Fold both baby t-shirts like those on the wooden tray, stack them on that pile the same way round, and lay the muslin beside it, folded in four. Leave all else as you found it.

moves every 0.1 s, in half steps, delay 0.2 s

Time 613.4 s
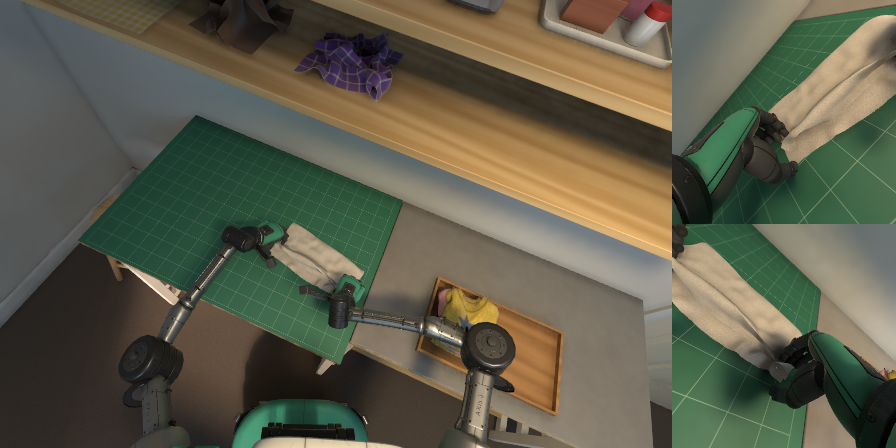C560 R531746325500600500542500591041t515518624i521575626m504575626r487576622l473578609e598673275 L477748362500600501435501424042t515481624i521425625m504425625r487424621l473422610e423701270

R497474505503494499500t501513498i500493499m500496499r500493500l500492500 L500484500501504498500t501488498i500505499m500503499r500506500l500506500
R498474506501492498500t500501500i500498500m500499500r500497500l500498500 L500482500t500498500i500503500m500503500r500502500l500503500
R495480508500492500500t500508499i500495500m500497500r500496500l500496500 L502484501500504500500t500493498i500504499m500503499r500503500l500503500
R494484513502492501500t499496501i500501500m500499500r500502500l500502500 L502484501500506500500t500504501i500500501m500501501r500499500l500499500
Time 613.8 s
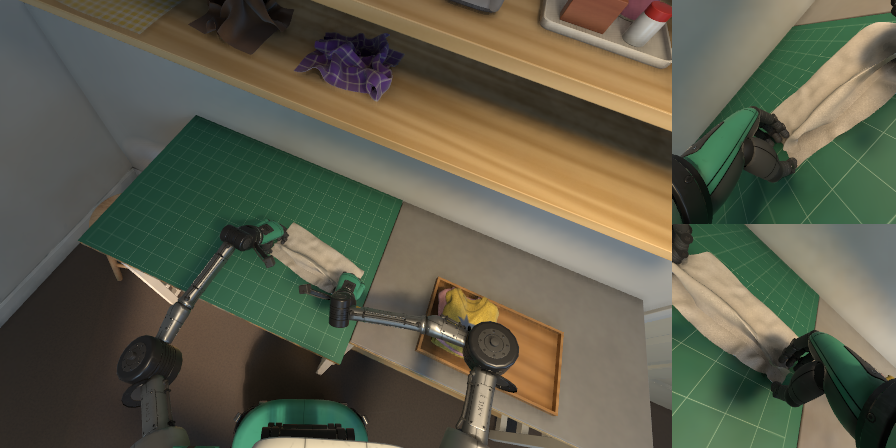C560 R530743326501600502539498592029t516527623i521570625m504572625r487569622l473571609e598671275 L477746362501600501433502425031t515474624i521428625m504427625r487430621l473428609e423700270

R492490516500490500500 L502488501500506500500m500501500
R488494518500486500500 L503492502501506498500
R483496522500484500500 L505494503501508498500i500501500
R478496526500482500500 L508496503500510500500
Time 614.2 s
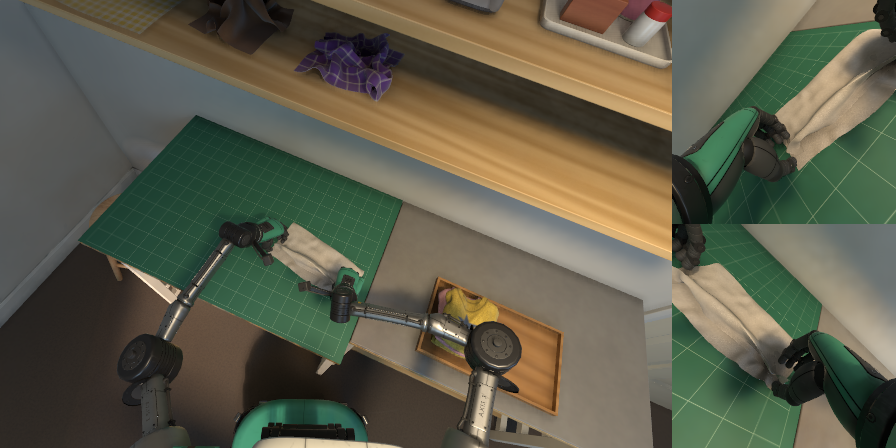C560 R529740329501600502532498595030t515525624i521570625m504570625r487570622l473573609e598669275 L478743362501600501431502428032t515476624i521429626m504429625r487429621l473427609e423699270

R475496531500480500500 L511496505500512500500
R474498533502480501500 L514496504500512500500
R471498534502480501500 L514498504500512500500
R472498532500482500500 L514498504500512500500
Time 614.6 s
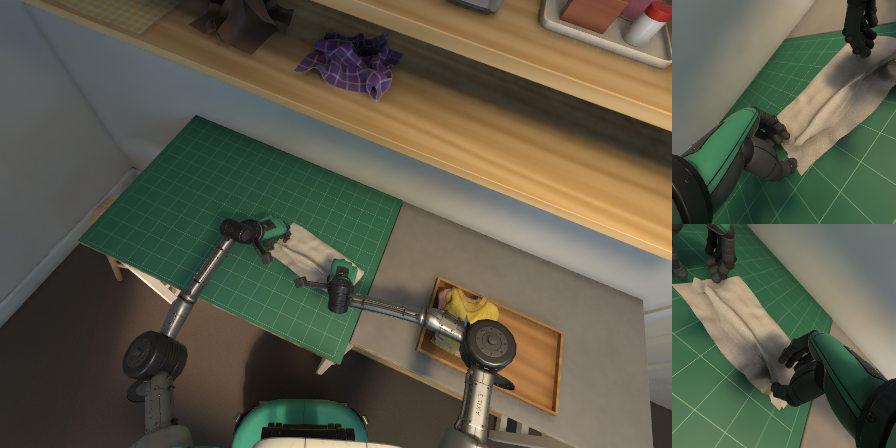C560 R524739335501600502519498598031t515524624i521570625m504570625r487571622l473573609e596669276 L480743363502600501425502434032t515477625i521430626m504430625r487429621l473427609e425699272

R473498530500484500500e477496509 L512496503500510500500
R475498527502486501500 L509498504502508501500
R479498525502488501500 L507502504
R482502520500490500500 L503502502500504500500
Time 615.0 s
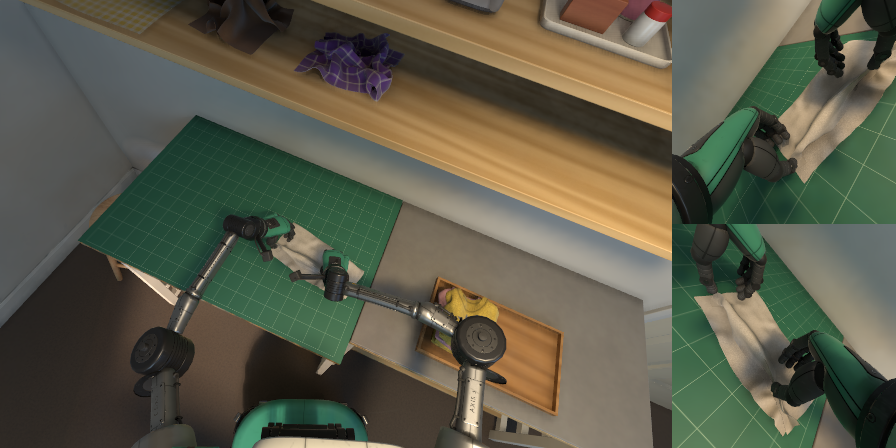C560 R518739342501600502506498600031t515524624i521570625m504570625r487571622l473573609e592670278 L482742364502600501420502440032t515477625i521430626m504430625r487429621l473427609e429698274

R487508516500492500500 L502506501
R490514512 L502512501e505496503
R491520511502496501500 L503516502500502500500
R493524507 L502514501
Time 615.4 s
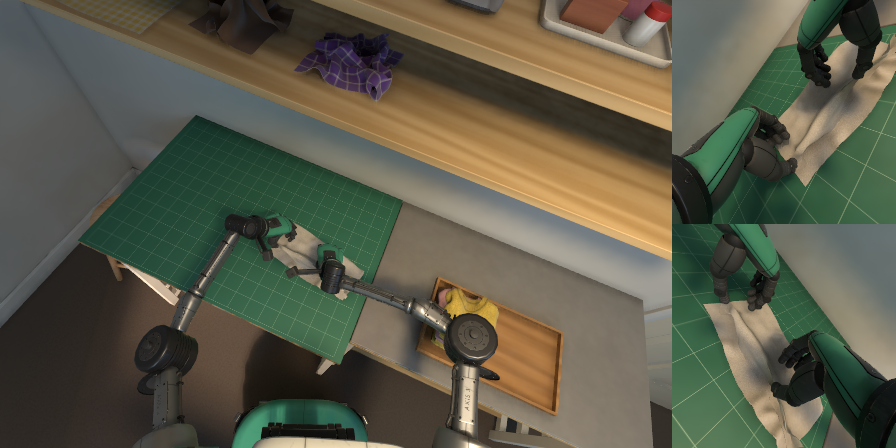C560 R515740346500600502499498600031t515524624i521570625m504570625r487571622l473573609e588670279 L483744364502600501419502442032t515477625i521430626m504430625r487429621l473427609e431698275

R496524507500498500500 L503516499
R497520505 L500512500
L500508500
hold
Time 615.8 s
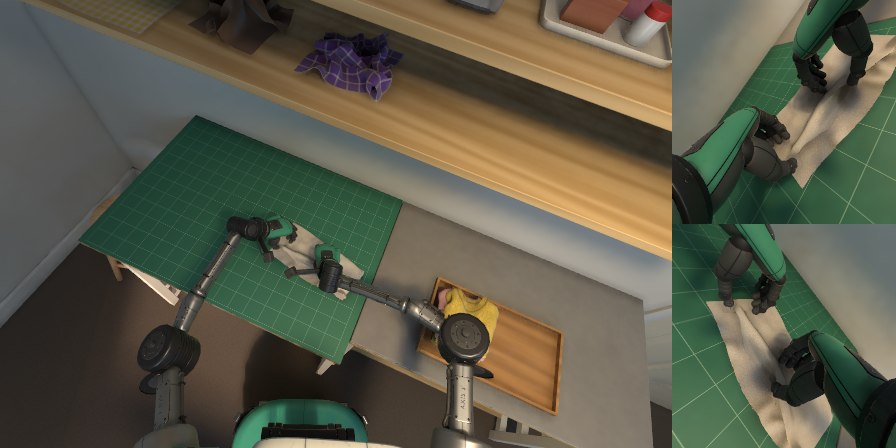C560 R513745348500600502497498600031t515524624i521570625m504570625r487571622l473573609e585673279 L484747365502600501418502443032t515477625i521430626m504430625r487429621l473427609e432698275

R500498500
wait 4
R500502500 L500500500
R500504500 L500504500
R500506500 L500506500
